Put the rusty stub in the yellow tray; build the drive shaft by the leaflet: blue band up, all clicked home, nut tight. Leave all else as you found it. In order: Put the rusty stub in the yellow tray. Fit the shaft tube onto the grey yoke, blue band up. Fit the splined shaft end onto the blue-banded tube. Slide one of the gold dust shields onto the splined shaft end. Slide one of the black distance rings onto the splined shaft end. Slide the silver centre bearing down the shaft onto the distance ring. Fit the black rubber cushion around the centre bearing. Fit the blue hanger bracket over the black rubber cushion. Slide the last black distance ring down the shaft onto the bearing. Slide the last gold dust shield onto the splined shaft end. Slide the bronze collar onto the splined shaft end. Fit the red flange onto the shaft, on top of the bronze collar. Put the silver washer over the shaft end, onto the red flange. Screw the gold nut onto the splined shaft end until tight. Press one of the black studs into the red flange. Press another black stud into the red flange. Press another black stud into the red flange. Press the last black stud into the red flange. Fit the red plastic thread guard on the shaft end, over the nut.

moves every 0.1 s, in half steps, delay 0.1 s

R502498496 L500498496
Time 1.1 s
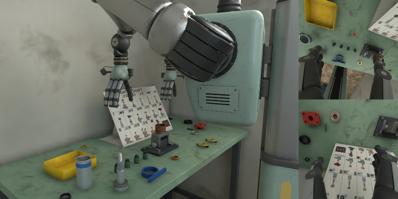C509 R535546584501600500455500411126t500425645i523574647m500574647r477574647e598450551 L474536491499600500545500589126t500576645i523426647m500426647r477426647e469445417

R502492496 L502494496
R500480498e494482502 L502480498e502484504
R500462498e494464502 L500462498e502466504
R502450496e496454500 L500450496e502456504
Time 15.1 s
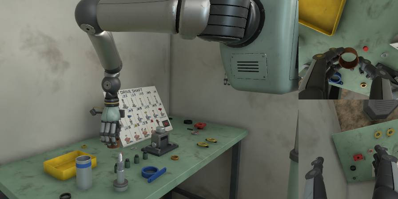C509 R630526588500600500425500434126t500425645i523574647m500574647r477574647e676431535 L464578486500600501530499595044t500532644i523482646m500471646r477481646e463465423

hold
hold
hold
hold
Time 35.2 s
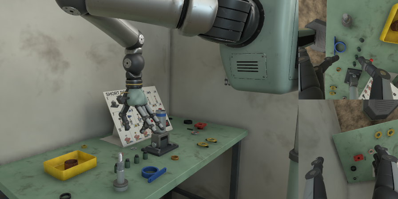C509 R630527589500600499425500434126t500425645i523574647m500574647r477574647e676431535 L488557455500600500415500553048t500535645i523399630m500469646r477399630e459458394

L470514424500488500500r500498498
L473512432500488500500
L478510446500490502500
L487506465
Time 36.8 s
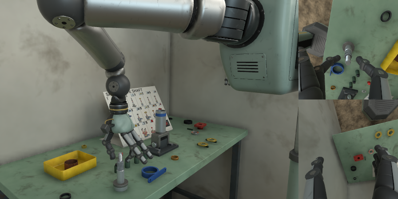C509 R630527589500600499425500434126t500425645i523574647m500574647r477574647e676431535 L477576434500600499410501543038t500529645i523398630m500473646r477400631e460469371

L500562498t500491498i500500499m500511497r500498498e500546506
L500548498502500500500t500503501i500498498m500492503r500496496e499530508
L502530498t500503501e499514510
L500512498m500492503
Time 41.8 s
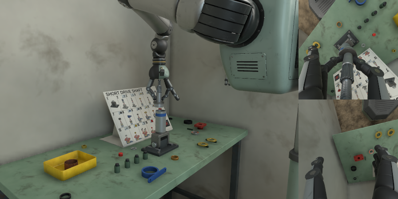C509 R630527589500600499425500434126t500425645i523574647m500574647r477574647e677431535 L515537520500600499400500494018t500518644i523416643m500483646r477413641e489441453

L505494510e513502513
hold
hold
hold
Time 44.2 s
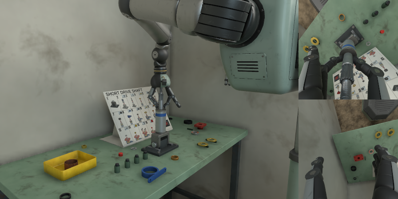C509 R630527589500600499425500434126t500425645i523574647m500574647r477574647e676431535 L516547524502600502400502492017t500518643i523416643m500483645r477413641e489449457

hold
hold
Ri500502499r500502499
Ri500510496r500510496
Ri500517491r500517491
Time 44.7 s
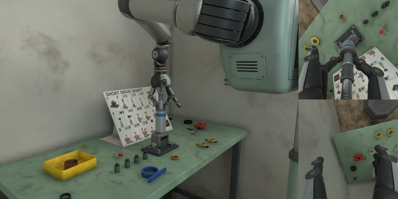C509 R630527589500600499425500434126t500425645i523574646m500574647r477574646e677431535 L516547524502600502400502492018t500518644i523416643m500483646r477413641e489448456

Ri500516491r500516491
Ri500521486r500521486
hold
hold
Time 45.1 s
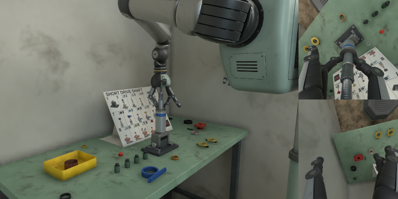C509 R630527589500600499425500434126t500424645i523596634m500574647r477596634e677431535 L516547524502600502400502492018t500518644i523416643m500483646r477413641e489448456

hold
hold
L500494496
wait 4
L500494496
hold
hold
L500498496t500478490i500497498m500533483r500499499
Lt500493498i500499499m500511497r500499500
Lt500501500i500499500m500500501
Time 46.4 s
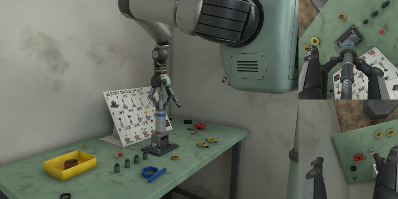C509 R630527589500600499425500434126t500424645i523602630m500574647r477602630e677431535 L516547524502600502400502492018t500518644i523416643m500483646r477413642e489449456

Lm500499500r500499499
Lt500501499i500498499
Lm500500499r500501501
Lt500501500i500496498m500499500r500497498
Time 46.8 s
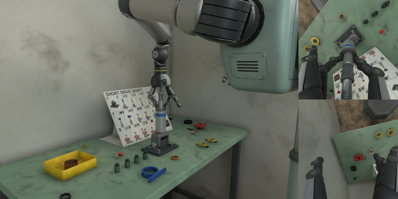C509 R630527589500600499425500434126t500424645i523602630m500574647r477602630e677431535 L516547524502600502400502492023t500521644i523416643m500480647r477413641e489449456

Lm500499499r500498499
L500494496t500502500m500498499r500498499
L500480498t500503500m500497500
L500460498
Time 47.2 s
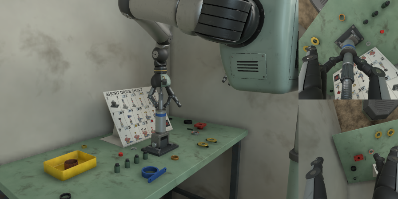C509 R630527589500600499425500434126t500424645i523602630m500574647r477602630e677431535 L516546524502600502400502492025t500522644i523414642m500480646r477412641e489448456

L500434498i500493495r500494495
L500414498t500503501i500491494m500497501r500491493e515448489
L498402498t500506501i500486490m500494501r500493495e525428486
L498402494t500510500m500491500r500487490e525432484
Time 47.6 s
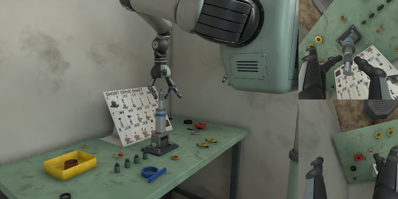C509 R630527589500600499425500434126t500424645i523602630m500574647r477602630e677431535 L516534524502600503400502492030t500524644i523412641m500477646r477410639e490441454

L495420486500496500500t500512500i500494495m500489500e518444479
L486446471498490500500t500513500i500496497m500488500r500493494e506454472
L472474446498486500500t500513500i500496497m500487500r500496496e479472456
L460498423498484500500t500512500i500493494m500488500r500497497e452492440
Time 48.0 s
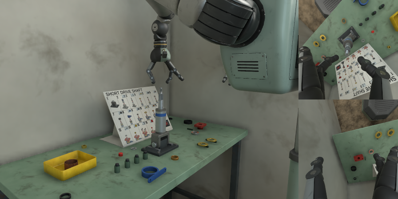C509 R631527589500600499425500434126t500424645i523602630m500574647r477602630e676431535 L515517521501600502401502488051t500535645i523404635m500466647r477400632e493427448

L455514408498482500500i500496496m500492500e443504434
L453520406500480500500i500497497e443510430
L455524406500480500500e447516428
L457526407498480500500e451518428
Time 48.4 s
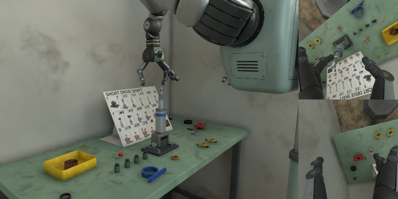C509 R630527589500600499425500434126t500424645i523602630m500574647r477602630e676431535 L504519501501600502404502473073t500546645i523398630m500455647r477400632e478428428

L457528409498480500500r500496496e457520429
L455530408498480500500e461522425
L455528408498482502500
L455528406498480502500
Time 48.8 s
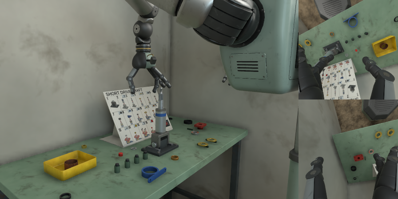C509 R630527589500600499425500434126t500424645i523602630m500574647r477602630e677431535 L494526481501600501409501459074t500547645i523398629m500455647r477400632e469432411

L455528406498480500500
L456528411498482500500
L458526417498482500500e486526421
L465522427498484502500e491524431
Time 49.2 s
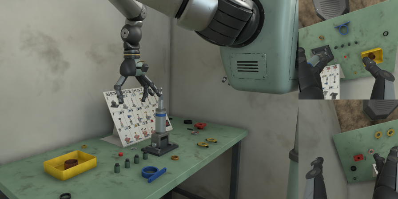C509 R630527589500600499425500434126t500424645i523602630m500574647r477602630e676431535 L485532464500600501415501448074t500547645i523398629m500455647r477400632e464438396

L476516446500490502500e498518452
L484510469500494500500
L493502485
hold
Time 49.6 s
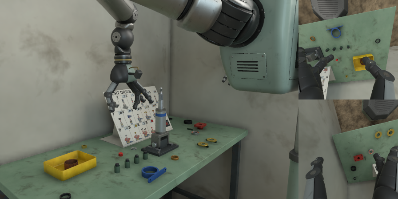C509 R630527589500600499425500434126t500424645i523602630m500574647r477602630e676431535 L479536452500600500420500440074t500547645i523398629m500455647r477400632e463442383

hold
hold
hold
hold
